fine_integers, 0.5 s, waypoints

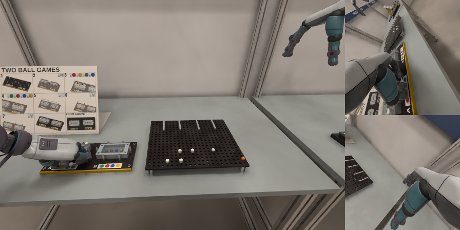R 602 -676 1138, 0 0 -100, 100 0 0, 119, tips 21 -14 152, 30 130 154, 6 130 155. L 757 123 815, 43 -6 -90, 8 100 -3, 7, tips 24 -38 132, 26 -76 135, 9 -54 88. Base. Head -23 31. Camera 262 -35 1246, 79 -34 -52, -39 -92 0
60244,-67608,113774,22197,22189,-18,11900,2132,-1361,15190,2994,12959,15360,575,13026,15451,75670,12266,81533,1035,26901,-616,689,2432,-3776,13238,2647,-7599,13490,874,-5412,8764,0,0,0,-4047,5430

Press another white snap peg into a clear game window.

60235,-67571,113801,22218,22209,-7,11900,2125,-1353,15192,2996,12954,15362,572,13023,15453,75692,12248,82383,981,27028,-479,537,2448,-3878,13229,2666,-7418,13467,875,-5499,8460,-98,1,-2,-4046,5437
